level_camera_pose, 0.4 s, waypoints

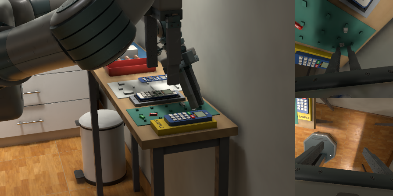R 22 301 1014, 0 100 0, 30 0 -95, 128. L 134 529 1413, 34 90 -26, 60 0 80, 22. Camera 555, -1 34 94, 100 3 0
R506575504500600500530500405128 L534632603534590474560500580022

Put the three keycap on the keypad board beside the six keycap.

R505575504500600500530500404128 L533634603521597484560500580022
